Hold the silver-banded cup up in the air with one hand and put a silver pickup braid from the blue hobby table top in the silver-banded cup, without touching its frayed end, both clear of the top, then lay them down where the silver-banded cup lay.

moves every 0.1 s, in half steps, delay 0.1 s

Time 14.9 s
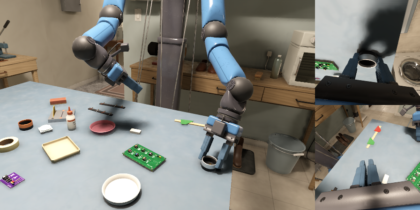C524 R486564429573564523529500404008e447506487 L542598370466587463573500432044e554516460

hold
hold
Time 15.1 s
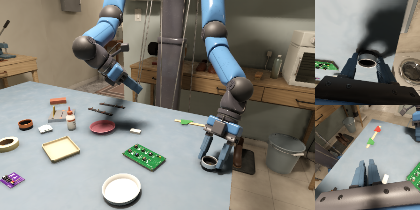C524 R486564429573564522529500404018e447506487 L542598370466587463573500432055e554516460

hold
hold
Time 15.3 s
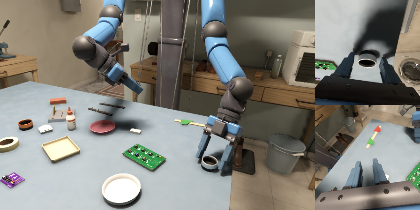C524 R486564429573564522529500404028e447506487 L542598370466586463573500432064e554516460

L500508494
L503498499
L509484505
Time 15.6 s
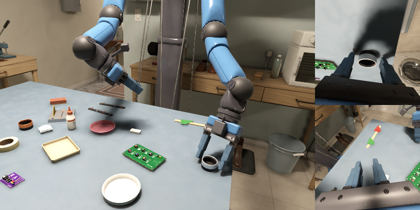C524 R486564429573564522529500404028e447506487 L542597370466587463573500432064e554516460

L517464514
L523446522
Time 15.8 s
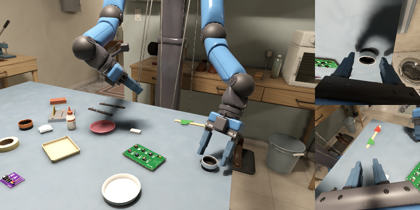C524 R486564428573564522529500404028e447506487 L544594371466587463573500432064e555518462

L525438527
L526442525
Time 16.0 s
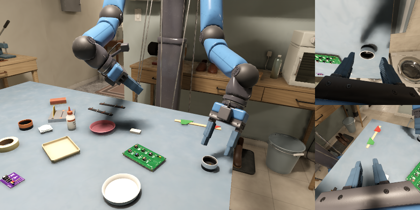C524 R486564429573564522529500404028e447506487 L546586374466586463573499432064e555520468

L518458516
L510476507502502501500
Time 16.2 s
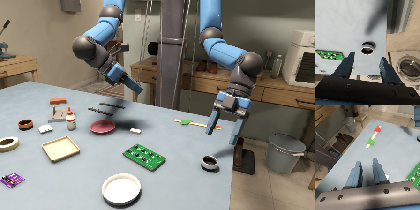C524 R486564429573564522529500404028e447506487 L549580378466586463573499432064e555522473

L504492499
L501502496
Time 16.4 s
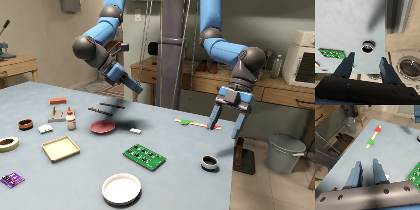C524 R486564429573564522529500404028e447506487 L550577379466587463573500432064e556523474

hold
hold
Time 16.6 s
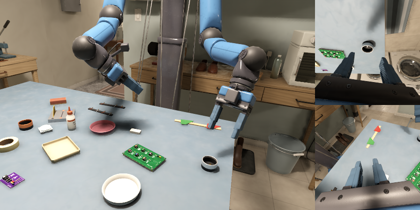C524 R486564428573564522529500404028e447506487 L550577379466587464573500431064e556523474

hold
hold
hold
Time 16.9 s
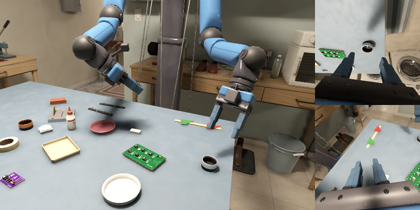C524 R486564429573564522529500404028e447506487 L550577379466587464573500431064e556523474

hold
hold
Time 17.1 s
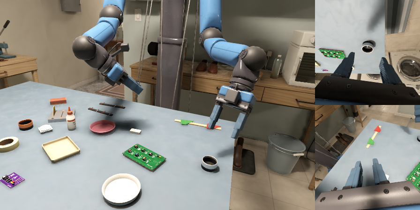C524 R486564429573564522529500404028e447506487 L550577379466587464573500431064e556523474

hold
hold
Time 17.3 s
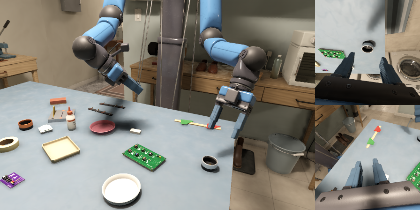C524 R486564429573564522529500404028e447506487 L550577379466587464573500431064e556523474

hold
hold
